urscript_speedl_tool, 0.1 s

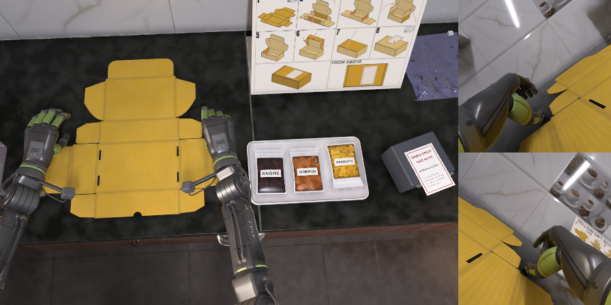R -50 960 424, -18 71 69, -17 -71 69, 25, tips 15 20 124, 15 75 125, 6 43 74, -10 40 66, -21 39 60. L -419 959 405, 12 70 70, -11 71 -70, 41, tips 15 -19 124, 21 -75 125, 4 -75 125, -12 -76 122, -27 -78 109. Base. Camera 1842, 1 94 33, 100 -1 0

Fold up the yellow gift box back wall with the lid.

speedl(in_tool([0.001, -0.001, -0.004, 0.00, 0.00, 0.00]), a=5) # right
rq_move(186) # right
set_thumb([0.000, 0.000, 0.000]) # right
set_index([0.000, 0.000, 0.000]) # right
set_middle([0.000, 0.000, 0.000]) # right
set_ring([0.000, 0.000, 0.000]) # right
set_little([0.000, 0.000, 0.000]) # right
speedl(in_tool([-0.002, 0.002, 0.009, 0.00, 0.00, 0.00]), a=5) # left
rq_move(144) # left
set_thumb([0.000, 0.000, 0.000]) # left
set_index([0.000, 0.000, 0.000]) # left
set_middle([0.000, 0.000, 0.000]) # left
set_ring([0.000, 0.000, 0.000]) # left
set_little([0.000, 0.000, 0.000]) # left
set_base([0.000, 0.000, 0.00])
